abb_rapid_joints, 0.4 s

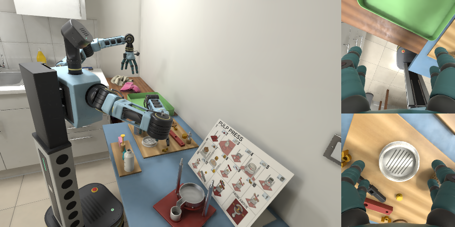R joints 58 79 -69 137 -102 88 136, 334 -261 874, 0 0 -100, -19 98 0, 106, tips 19 -61 131, 19 61 131, -19 61 131, -19 -61 131. L joints 120 32 -101 69 -68 104 -52, 536 199 1131, 0 0 -100, 0 -100 0, 112, tips 19 66 131, 19 -66 131, -19 -66 131, -19 66 131. Torso joints 661. Base. Camera -354 -947 1508, 70 56 -45, 66 -75 10
T_ROB_R: MoveAbsJ [57.9,78.6,-68.7,136.6,-101.7,87.6,136.3], vmax, fine, tool0;
T_ROB_R: g_MoveTo 106.0;
T_ROB_R: Set_thumb [18.8,-60.9,131.3];
T_ROB_R: Set_index [18.6,61.3,131.1];
T_ROB_R: Set_middle [-18.6,61.5,131.1];
T_ROB_R: Set_ring [-18.6,-60.7,130.9];
T_ROB_L: MoveAbsJ [120.3,31.9,-100.8,69.4,-68.0,104.1,-52.3], vmax, fine, tool0;
T_ROB_L: g_MoveTo 111.7;
T_ROB_L: Set_thumb [18.6,66.1,131.0];
T_ROB_L: Set_index [18.6,-66.1,131.0];
T_ROB_L: Set_middle [-18.6,-66.1,131.0];
T_ROB_L: Set_ring [-18.6,66.1,131.0];
Set_torso [660.7];
Set_base [0.0,0.0,0.0];

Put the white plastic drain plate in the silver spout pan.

T_ROB_R: MoveAbsJ [57.0,78.2,-69.4,136.4,-103.0,86.5,136.4], vmax, fine, tool0;
T_ROB_R: g_MoveTo 103.7;
T_ROB_R: Set_thumb [18.8,-58.9,131.3];
T_ROB_R: Set_index [18.6,58.7,131.1];
T_ROB_R: Set_middle [-18.6,58.9,131.1];
T_ROB_R: Set_ring [-18.6,-58.3,130.9];
T_ROB_L: MoveAbsJ [120.2,31.9,-100.8,69.2,-68.0,104.1,-52.4], vmax, fine, tool0;
Set_base [0.0,0.1,0.0];
